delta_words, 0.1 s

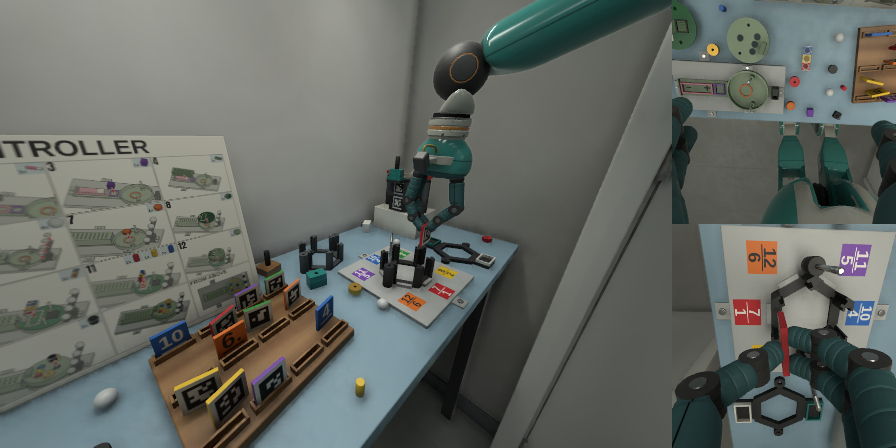R 171 147 390, -3 100 5, -72 -6 69, 0, tips 0 -7 144, 12 8 146, -12 8 146. L -312 -33 40, 0 100 0, 74 0 67, 126, tips 0 75 145, 12 -74 147, -12 -74 147. Base. Head -42 21. Camera 288, 0 36 93, 100 0 0

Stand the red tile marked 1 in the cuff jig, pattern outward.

R right 4 down 26 away 5 cw 4t500530480i500475486m500475486 L right 0 B500500500
